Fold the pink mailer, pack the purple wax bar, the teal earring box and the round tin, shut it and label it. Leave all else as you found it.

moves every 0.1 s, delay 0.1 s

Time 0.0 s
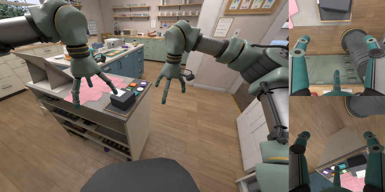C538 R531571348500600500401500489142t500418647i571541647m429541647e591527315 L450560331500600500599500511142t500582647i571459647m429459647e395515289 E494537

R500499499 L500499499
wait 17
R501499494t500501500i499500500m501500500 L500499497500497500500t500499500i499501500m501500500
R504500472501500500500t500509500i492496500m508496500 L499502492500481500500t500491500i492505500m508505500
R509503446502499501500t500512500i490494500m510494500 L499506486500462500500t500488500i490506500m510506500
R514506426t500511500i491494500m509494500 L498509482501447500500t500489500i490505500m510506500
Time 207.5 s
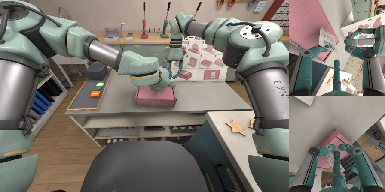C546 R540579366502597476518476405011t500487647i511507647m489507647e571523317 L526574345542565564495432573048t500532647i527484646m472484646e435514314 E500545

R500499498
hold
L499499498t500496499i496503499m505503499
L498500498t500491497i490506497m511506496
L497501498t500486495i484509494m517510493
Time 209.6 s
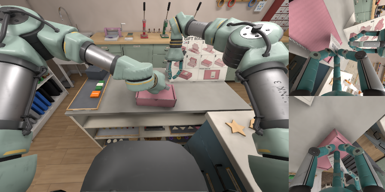C546 R541579366502597476518476405011t500487647i511507647m489507647e571523317 L522577344542565564495432573003t500512644i507496643m493496642e432516314 E500545

L497501498i498501499m503501499
Lt500497499i497502499m503502499
Li496502499m504502499
L499499499t500497499i496502498m504502498
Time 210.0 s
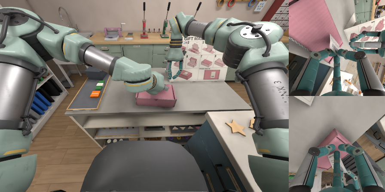C546 R541579366502597476518476405011t500487647i511507647m489507647e571523317 L522578343542564564495431573002t500511644i507496643m493496643e431517314 E500545

Lt500495498i494503497m506503497
Li492504496m507504496
Lt500493497i491505495m508504495
Lm508505495
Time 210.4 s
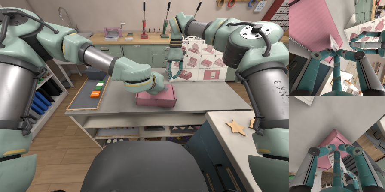C546 R541579366502597476518476405011t500487647i511507647m489507647e571523317 L521578344542565564495432573000t500510644i507496643m494497643e431517314 E500545

Lt500492497i491505495
Lt500492496i490505494m509505494
Li490506494
Lt500491495i489506493m510506494
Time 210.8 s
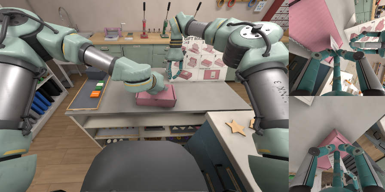C546 R541579366502597476518476405011t500487647i511507647m489507647e571523317 L521578344542565564495432573000t500509644i506496643m494497643e431517314 E500545

hold
Lm511507493
Li488507493
Lt500490495i488507492
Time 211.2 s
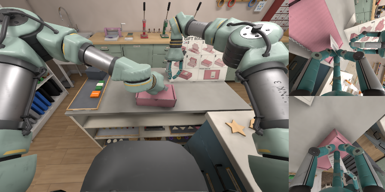C546 R541579366502597476518476405011t500487647i511507647m489507647e571523317 L521578344542565564495432573000t500509644i506496643m495497643e431517314 E500545

Li487507492m512507492
hold
L502497501501499503500t500489494i486508491m513508491e510492498
L504495505503497510500
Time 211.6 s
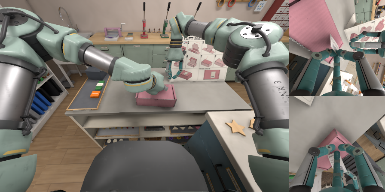C546 R541579366502597476518476405011t500487647i511507647m489507647e571523317 L521578344542565564495432573000t500508644i506496643m495497643e431517314 E500545

L506493507505494516500m514508491
L506493507506493520500t500488494
R500499497501502500500t500498500i502501500m498501500 L504499506506494517500i486508490
R498499496503506500500 L502507504506496511500i485508490
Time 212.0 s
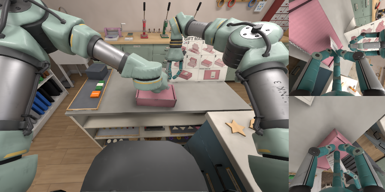C546 R541579366502597476518476405011t500487647i511507647m489507647e571523317 L523577346530567568501428570000t500508644i506497644m495497643e441509312 E500545

R494499494505509500500 L500515500506498505500t500488493m514509490
R489500493507511499500 L498519494506499501500i485509490
R485501490507511499500 L498521489506500500500
R481501488507511499500 L498520489506500499500
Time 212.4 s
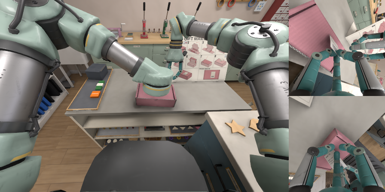C546 R539579366500598480510480403014t500485647i513508647m487508647e575523316 L523580347521565573506424565000t500508645i506496644m495497643e450508311 E500545

R478502486507511500500 L499518490505500499500
R475502485507512500500 L499515493
R478502487506510500500 L499510495502500500500e509506502
L499506497
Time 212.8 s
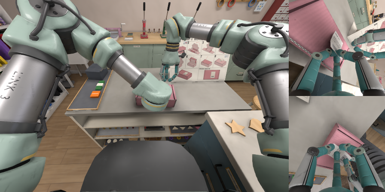C546 R533580362499599488497488401015t500485647i513508647m487508647e579523315 L523587344522560577505421561000t500508645i506497644m495497643e454511313 E500545

hold
hold
hold
hold
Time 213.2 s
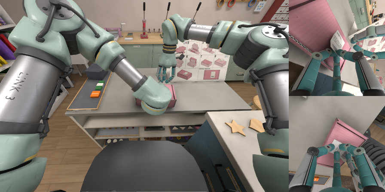C546 R529581361499600491492491401015t500485647i513508647m487508647e579524315 L523588344522560577505420560000t500508645i506497644m495497643e456511313 E500545

R491506495502500500500
R485513492504500500500
R482519491505500499500
R484519492506500499500
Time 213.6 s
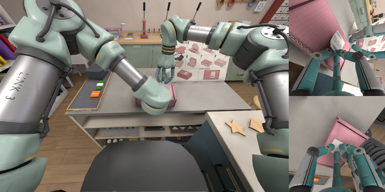C546 R528583360499600493492493401015t500485647i513508647m487508647e579525315 L522589344522560577506420560000t500508645i506497644m495497643e456511313 E500545

R489518493
R494516495504500500500
R498513496
R499510497502500500500
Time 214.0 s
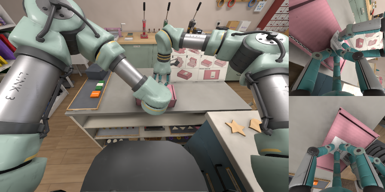C546 R524589358500600498492498400015t500485647i513508647m487508647e580528316 L523588344522560577506420560000t500508645i506497644m495497643e456511313 E500545

hold
R500506498
Ri501501501
Rm499502501
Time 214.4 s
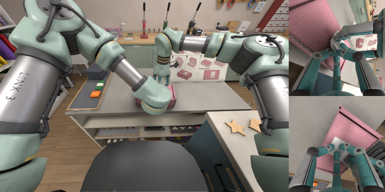C546 R523590358500600500492500400013t500485647i513507646m487507646e581529317 L522589344522560577506420560000t500508645i506497644m495497643e456511313 E500545

Ri501502501
Ri502502501
hold
hold
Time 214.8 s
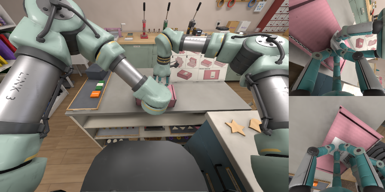C546 R523591358500600501492501400013t500485646i512507646m487507646e581529317 L523589344522560577506420560000t500508645i506497644m495497643e456511313 E500545

Rm498502502 Lt500494497i492505496m507504496
Rt500499501i502502502 Lt500499500i499500500m501500500
Lt500502500i501499500m499499500
Lt500503500i502499500m498499500
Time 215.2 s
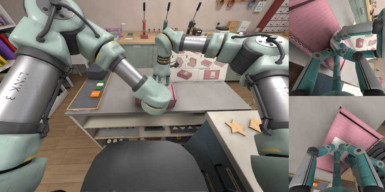C546 R523591358499600501492501400013t500485646i513507646m488507646e581529317 L523589344522560577506420560000t500509646i506496645m494496644e456511313 E500545

Rt500498501i503503502m497503502 Li502499499
Lm499500499
hold
Li502500500
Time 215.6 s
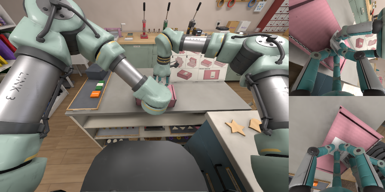C546 R523591358499600501492501400013t500485646i512507646m488507646e581529317 L523589344522560577506420560004t500512645i508495644m492495644e456511313 E500545

hold
Rt500497501i504503502m496503502
L499499498
Ri504504502
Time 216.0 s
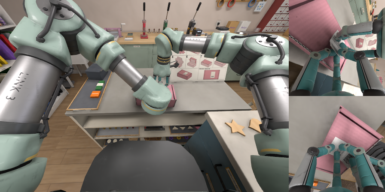C546 R523591358499600501492501400013t500485646i512507646m488507646e581529317 L523589344522560577506420560005t500512645i508495644m492495643e456511313 E500545

Rm496504502 L499499496498500500500
L498498492496500500500
Ri504504502 L498497488492500501500
L498496484489500501500t500501500i501499501m498499501
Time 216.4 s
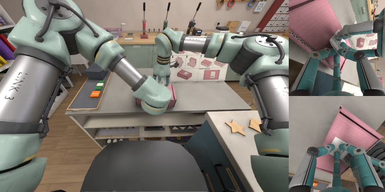C546 R523591358500600501492501400014t500485646i513507646m487508647e581529317 L522589342521562576506422562005t500512645i509495644m492495643e455511313 E500545

Ri505504502 L497495484486500501500t500502501i502498502m496498502
Rt500496502m496503502 L497494484485500501500t500503501i503498502m496498503
L497494488487500501500m497498502
Li502499501
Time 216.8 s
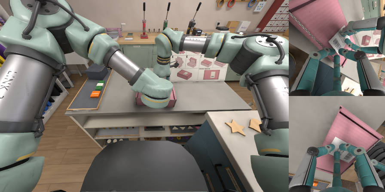C546 R523591358500600501492501400014t500485646i513508646m487508647e581529317 L521588337520572566507432573011t500514646i511493646m489493646e451510313 E500545

Ri504503502 L499497496496500500500m499499501
Lt500501500
Rm496503502 L500499499m499500500
hold
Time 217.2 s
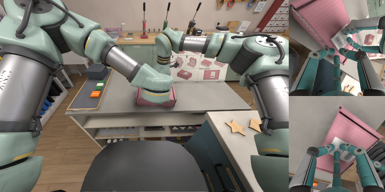C546 R524591358500600501492501400015t500485646i514508647m487508647e581529317 L521587336520576562507436576014t500515646i513493646m487492647e449510313 E500545

Rt500496502
hold
L499500500
Ri503502502
hold
L499499500
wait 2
R500500498t500495502 L495493497493500501500t500501500i502499500m498499500
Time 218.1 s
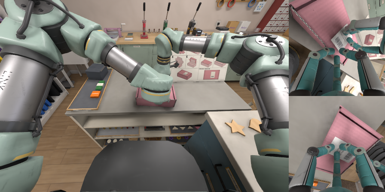C546 R524591358500600501492501400015t500485646i514508647m486508647e581529317 L521587336520576562507436576014t500515646i513493646m487493646e449511313 E500545

R500495498 L490486495487500501500t500505500i505497500m496497500
R500491497498500500500 L481480497482500501500t500507500i507496500m494496500
R499488495498500500500i502501501 L471477501482501500500e453497494
R498489488497500500500t500502500i498499499m502499499 L460477507482501499500e444500492
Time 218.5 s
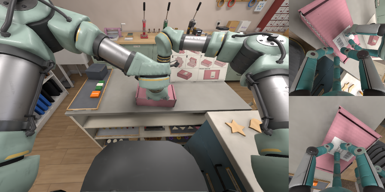C546 R524589357500600499492499400023t500480648i516510648m483510648e581528316 L518584335519584551507447584025t500521646i517490646m483490646e443510312 E500545

R498492482497500500500t500504498i497498498m503498498 L452477512483501499500t500504500i504498500m496498500
R498497476 L447478515484501499500t500512500i510494500m489494500
R498501475m502498499 L444479517486501500500t500519500i517490500m483490500
R498505479501500500500 L441480518487500500500t500519500i517490500m483490500
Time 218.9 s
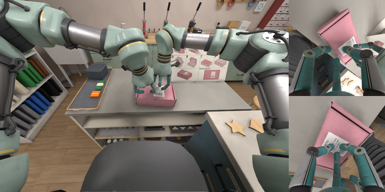C546 R523587352500600497492497400017t500484647i514508647m486509647e582527315 L503577339520592534508463593041t500529646i524486646m476486646e425509309 E500545

R498509484 L437480519487500501500
R499510490502500500500 L433480520487500501500m494497500
R500510493503500500500 L434481520488500501500i502499500
R500507496 L451487514
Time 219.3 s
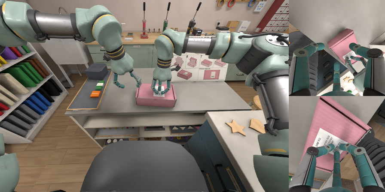C546 R523590347500600498492498400015t500484646i514508647m487508647e585528315 L482571345519596521508477597073t500545646i539478646m462478646e409511304 E500545

L473493507
hold
Rt500500501 L498498500
hold
